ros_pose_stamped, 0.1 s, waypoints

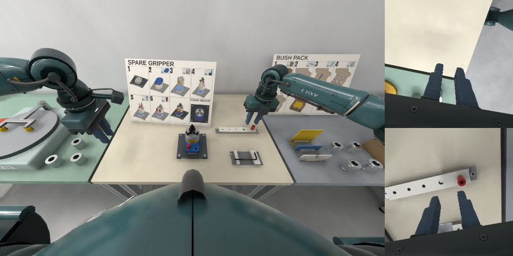R 515 -266 934, 0 0 -100, -1 -100 0, 28. L 359 269 1023, 0 1 -100, -100 0 0, 20. Base. Head 0 48. Camera 108 0 1340, 67 0 -74, 0 -100 0
right_pose: {position: {x: 0.5145, y: -0.2663, z: 0.9335}, orientation: {x: -1.000, y: 0.003, z: -0.002, w: 0.002}}
right_gripper: {position: 0.0284}
left_pose: {position: {x: 0.3590, y: 0.2695, z: 1.0226}, orientation: {x: -0.708, y: 0.706, z: 0.005, w: 0.004}}
left_gripper: {position: 0.0196}
base: {forward: 0.0000, left: 0.0000, turn_left: 0.000}
head: {pan: 0.002, tilt: 0.838}

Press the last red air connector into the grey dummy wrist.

right_pose: {position: {x: 0.5245, y: -0.2912, z: 0.9215}, orientation: {x: -1.000, y: 0.004, z: 0.000, w: 0.004}}
left_pose: {position: {x: 0.3584, y: 0.2690, z: 1.0225}, orientation: {x: -0.708, y: 0.706, z: 0.005, w: 0.004}}
base: {forward: 0.0004, left: 0.0001, turn_left: 0.000}
head: {pan: 0.017, tilt: 0.834}
